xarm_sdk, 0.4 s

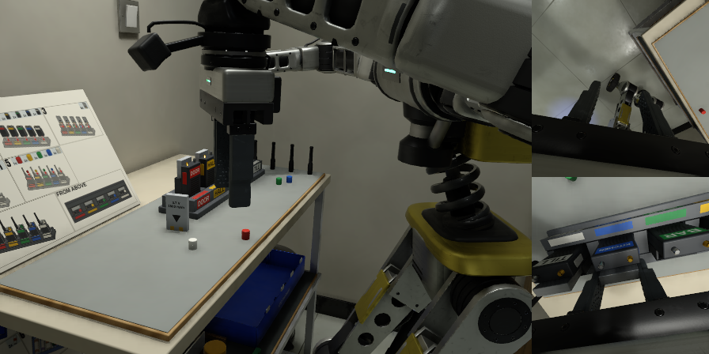R 425 -407 916, 0 0 -100, 33 95 0, 44. L 350 336 1039, 0 0 -100, 33 -94 0, 54. Base. Camera 312 781 1180, 0 -96 -28, -100 -2 4
right.set_servo_cartesian([424.7, -406.8, 916.1, -179.9, -0.1, 161.0])
right.set_gripper_position(341)
left.set_servo_cartesian([350.0, 335.5, 1038.9, 179.8, 0.0, 19.5])
left.set_gripper_position(419)
base.move(0.0, 0.0, 0.0)

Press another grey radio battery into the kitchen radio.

right.set_servo_cartesian([425.6, -406.4, 915.1, -179.9, 0.0, 161.0])
right.set_gripper_position(419)
left.set_servo_cartesian([350.2, 335.4, 1039.1, 179.8, 0.0, 19.5])
base.move(-0.1, 0.0, 0.0)
